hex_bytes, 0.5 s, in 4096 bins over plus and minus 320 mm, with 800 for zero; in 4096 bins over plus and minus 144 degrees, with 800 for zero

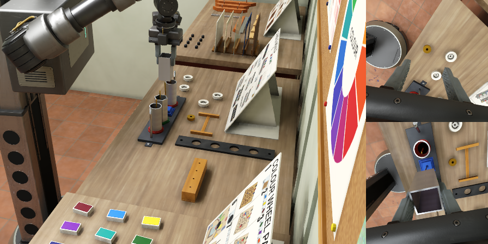R -50 638 1463, 0 100 0, 97 0 -25, 43. L -59 678 1772, 0 100 0, 99 0 14, 60. Base. Camera 860, 1 52 85, 100 -2 0

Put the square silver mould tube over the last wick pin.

7FF807905800800800B41800800800800800800736800800800
